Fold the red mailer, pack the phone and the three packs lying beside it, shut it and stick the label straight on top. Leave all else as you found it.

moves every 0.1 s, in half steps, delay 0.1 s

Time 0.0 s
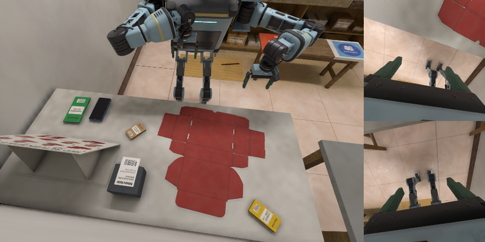C558 R504655450500600500400500504110e432617427 L597665405500600501400500504110e657619451

hold
B501502499
B502505497
B504511494
B506517491
B509522489
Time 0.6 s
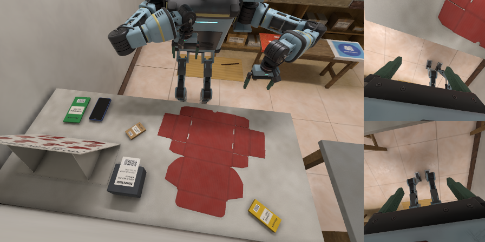C558 R506655449500600500400500505110e433617427 L598665402501600501400501505110e658619449

B511526487
B512529485
B513532483
B514535481
B515536481
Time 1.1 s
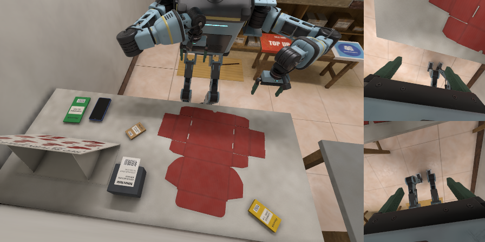C558 R517655443500600500401500511110e443617425 L607665391501600501401501511110e668619436

B515536480
B515536481
B514534482
B513532483
B511529484
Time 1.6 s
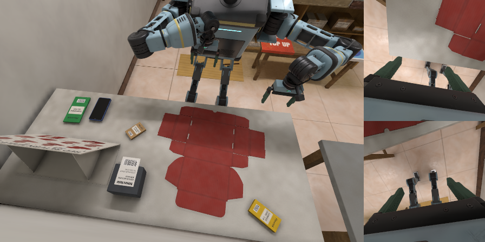C558 R530655434500600500402500518110e455617422 L616665377500600501402500518110e681619417

B510526486
B508521489
B506515492
B504510494
B502505497
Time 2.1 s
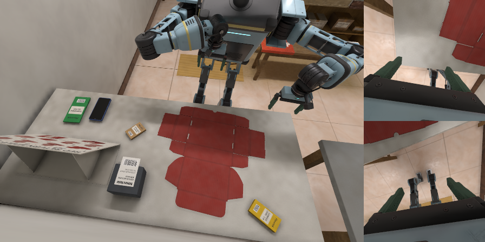C558 R538655429500600500402499522110e463617420 L621665368500600501402500522110e688619404

hold
hold
hold
hold
hold
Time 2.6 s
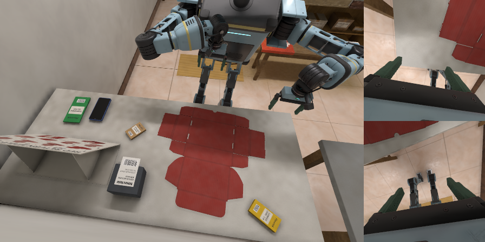C558 R538655429500600500403500522110e464617420 L621665367501600501403500522110e689619402

hold
L499500497
L494500492495504503500
L490500484491506503500
L486500479488510505500
L480500471485512508500
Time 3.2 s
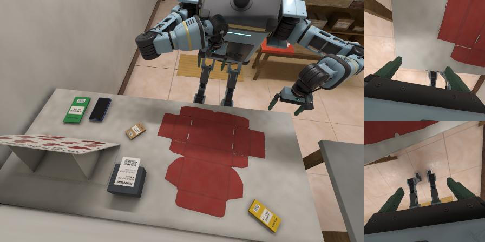C558 R538655429500600500403500522110e464617420 L620665366499600497403500525110e689619402

L476498463481516508500e497496497
L472494455474520509500e497494497
L468490450470524509500e497496497
L463486446465528510500e495500496
L456480440462530509500e494500494
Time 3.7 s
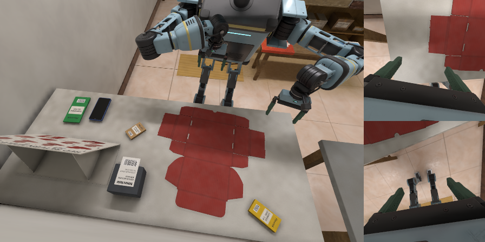C558 R538655429500600500403500522110e464617420 L614664355490597478409500541110e688619401

L451472438456534507500e494498494
L448464439452540506500e497498497
L443454442446544504500e497498497
L438448444441546502500e494500494
L431438453437550499500e494500494
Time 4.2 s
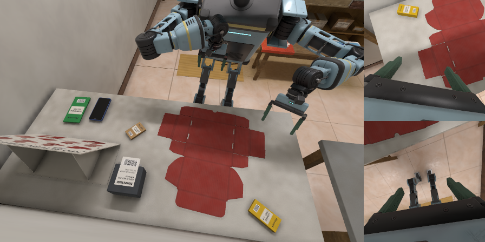C558 R538655429500600500403500522110e464617420 L600656339471580448427517566110e686618399

L427430464434554496500e490498493
L426420474429554492500e490496493
L423420490424556488500e492500493
L419418510421558485500e492498493
L418422528417558484500e492498493
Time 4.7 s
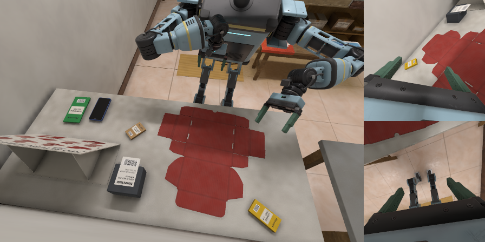C558 R538655429500600500403500522110e464617420 L581637330443543430466565567110e683618397

L420426546413560483500
L425438564412560480500
L430452581410558480500
L436466595408558479500
L446482604406558478500
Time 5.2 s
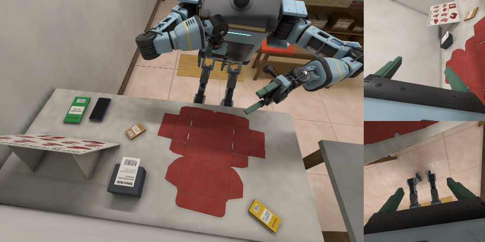C558 R538655429500600500403500522110e464617420 L559619343412506453505600503110e680617395

L456498612404560478500
L469516612404560480500
L480534607402560479500
L494548597401558481500
L508558580401558481500
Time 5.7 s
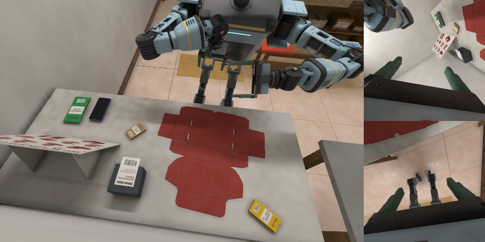C558 R538655429500600500403500522110e464617420 L549620373400506504500561420110e677615393

L520568563404560480500
L528572543408558479500
L538578527412558478500
L545578510417558478500
L551574497424556476500
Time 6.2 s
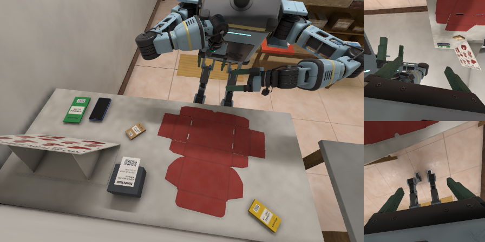C558 R538655429500600500403500522110e464617420 L554638388417543535455484412110e674613391

L555566484433552474500
L558560475437552474500
L559550466446548472500
L558542462452544472500
L555532459457540471500
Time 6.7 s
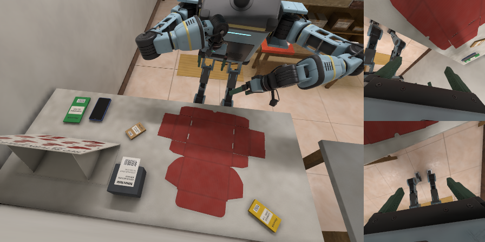C558 R538655429500600500403500522110e464617420 L569656384449581530415459467110e671608389

L553524458462536473500
L549518459469532473500
L543512463474526477500
L536506467478522478500
L530502472483518482500e496494499
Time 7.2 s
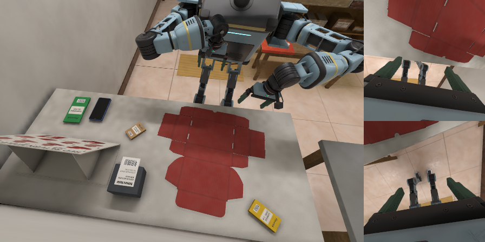C558 R538655429500600500403500522110e464617420 L583662373478597512403477508110e669604389

L524500476486514485500e498498499
L518500483491510489500e500498500
L511498491494506494500e496496499
L506500496497502497500
hold
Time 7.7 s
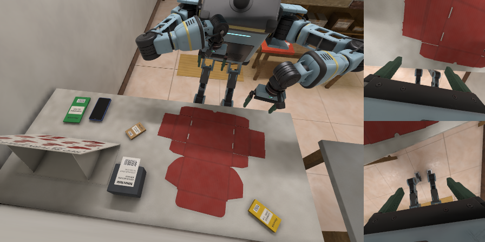C558 R538654429500600500403500522110e464617420 L589662367491600502403491522110e668603389

hold
hold
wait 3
R503500499
R506502496499498497500
R509502492498496493500
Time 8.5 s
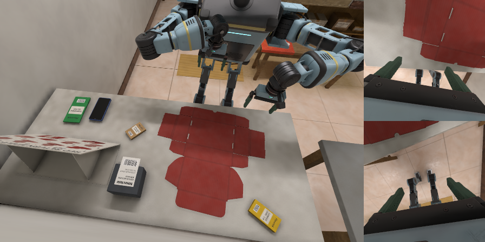C558 R538655429500600500403500522110e464617420 L590663367491600502403491522110e668603389

R514504488495494490500e497502503
R520504483494492487500e497500503
R526504479492490487500e495496503
R529502474488488484500e492500504
R533502469485486481500e490504505
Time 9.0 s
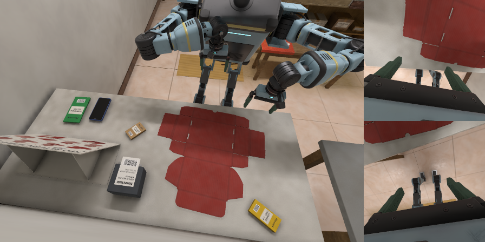C558 R543656425509600496402510516110e463617421 L590662367491600502403491522110e668603389

R536502465484484478500e489504507
R539498458480480477500e491504508
R542492455474478477500e487508506
R543490451470476476500e487506508
R542484446466472476500e484506510
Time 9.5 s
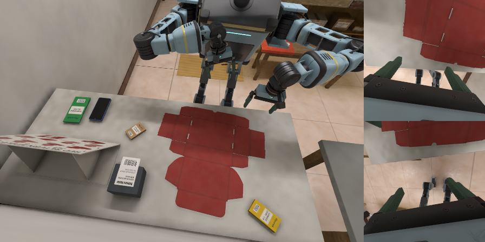C558 R553655415530594482405530496110e461618422 L590663367491600502403491522110e668603389

R542478442459470476500e486506510
R541472444455468477500e488508511
R539466445450466480500e486508512
R536462446443464482500e483508513
R535456450438462484500e483508513
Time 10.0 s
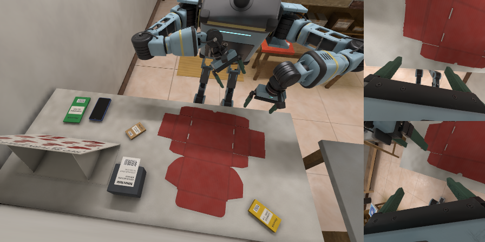C558 R564649400556574463419539456110e457620425 L590662367491600502403491522110e668603389

R529452457432462489500e481508515
R526448466427462491500e481508515
R522450478424462495500e485510514
R519450487418460499500e482510515
R515456500415460502500e484510516
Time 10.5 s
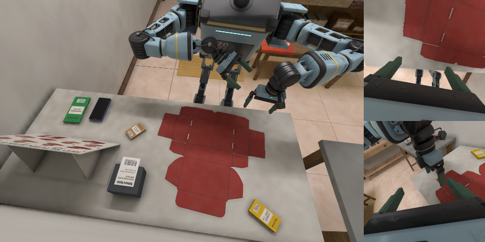C558 R572638390577542452443509418110e453621428 L590663367491600502403491522110e668603389

R510460514410460505500e482510517
R507462523405462508500e484506516
R503464524397464513500e488500513
R500466525391466518500
R498472527391468520500
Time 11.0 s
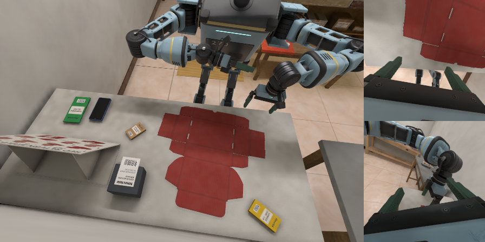C558 R575625393594506466480429433110e449622432 L590662367491600502403491522110e668603389

R495482530390470522500
R492496531390470524500
R488510532392468524500e494482506
R483522528393466525500e494480506
R477534526397466526500e493480508
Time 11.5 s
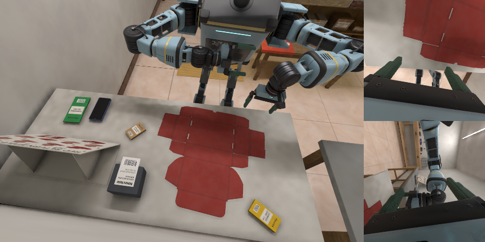C558 R573622401600504493506404528110e447618434 L590662367491600502403491522110e668603389

R472546522401464527500e494482506
R464554516405462528500e493480508
R456558507411460530500e493482508
R449558501414458531500e496480507
R443566494422456534500e499484504
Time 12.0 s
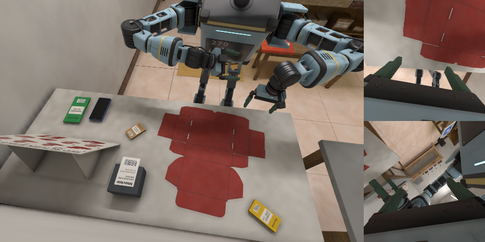C558 R564635406594532512499466594110e445613436 L590662367491600502403491522110e668603389

R437562488428454534500e499482504
R431558484435456534500
R427554479440456536500
R422548475447456535500
R421544473453458535500
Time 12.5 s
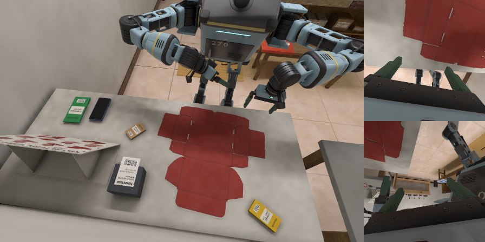C558 R547651403572567515459524588110e443609438 L590663367491600502403491522110e668603389

R421536473459462535500
R422530473466462535500
R425522472472466535500
R427518472475468532500
R432512476480472529500
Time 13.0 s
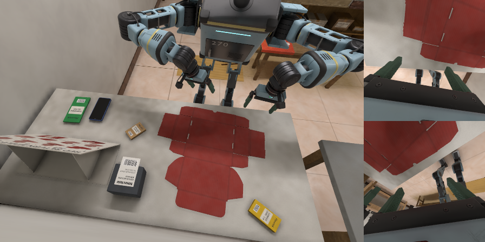C558 R525661395542590507423532555110e442606440 L590662367491600502403491522110e668603389

R437508480485476529500
R443504482488478525500
R450502484489480522500
R458502487492484518500
R465500491495488517500
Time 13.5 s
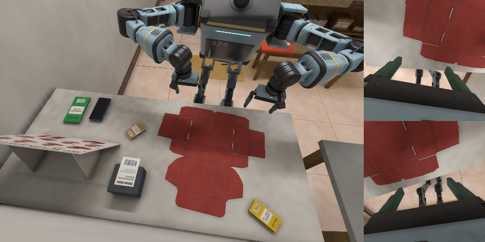C558 R509663390519598501406518530110e442604442 L590663367491600502403491522110e668603389

R473500491496492513500
R483498495498494508500
R490500497499496504500
R496500499
hold
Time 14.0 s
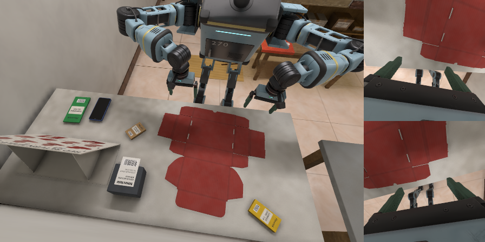C558 R502663388509600498403509522110e442603442 L590663367491600502403491522110e668603389

hold
R500500500500500500460 L500500500500500500460
R500500500500500500460 L500500500500500500460
R500500500500500500460 L500500500500500500460
R500500500500500500460 L500500500500500500460
R500500500500500500473 L500500500500500500470
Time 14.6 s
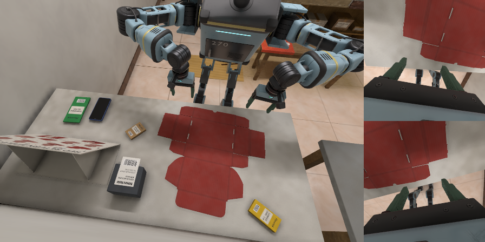C558 R502663388509600498403509522077e442603442 L590663367491600502403491522080e668603389

hold
hold
hold
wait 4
R500506500e497534497 L500506500e502528494
R500520500e494586492 L499522502e501582490
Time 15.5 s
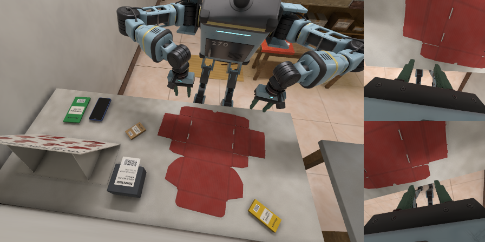C558 R502662388509600498403509522050e442603442 L590662367491600502403491522050e668603389

R499538502502500501500e495620488 L500538500e500620487
R498542499e500622487 L501542498e495624490
R498534499e505608491 L500534500e490606493
R500522500e509584492 L500522500e489582496
Re508548496 L500506500e490550499
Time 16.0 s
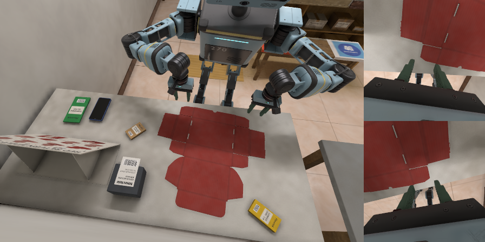C558 R502671388509600499403509522050e441630439 L589671367491600502403491522050e667630386

hold
R500500500
hold
hold
R507554504 L490552505
R512604508498500499500 L482600511
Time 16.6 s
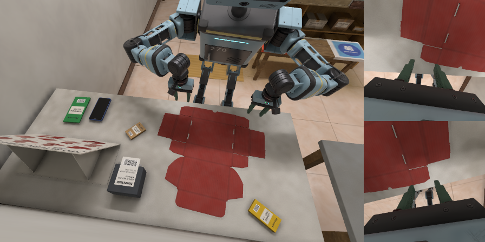C558 R502672387508600498403509522050e442636439 L590672367492600502403491522050e666637386

R510604507 L482602509
R506574502 L488572505
R502546501 L495546503
R504530499 L497530501
R513514498 L487514502
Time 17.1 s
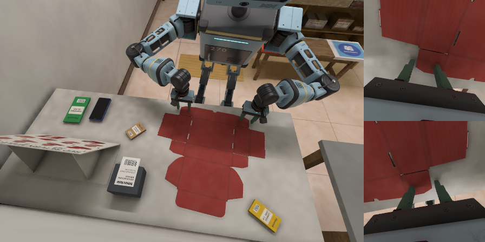C558 R504693389509600498403509522050e442646442 L586693369492600502403491522050e664647388

R523510495 L477512505
R525510495 L477512505
hold
L489510503
hold
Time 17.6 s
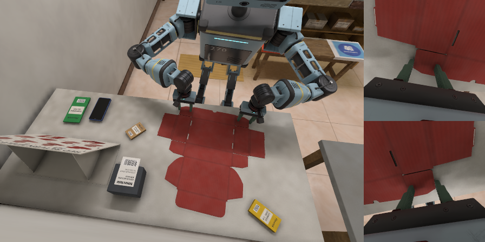C558 R506694388506600498403506522052e444647439 L584693369494600501403494522052e662647387

R511508497
R511504497 L491504503
R509496499 L491496503
R509482499 L491484503
R511470499 L491470503
R515466499 L488466505
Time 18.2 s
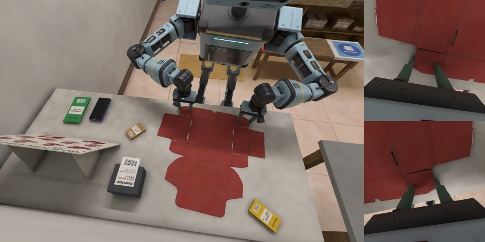C558 R506691388507600498403507522052e444646439 L584691369494600502403493522052e662647386

R518468497 L484468505
R520470496 L479468506
R523472495 L477470507
R527474494 L475476507
R527476494 L475478507
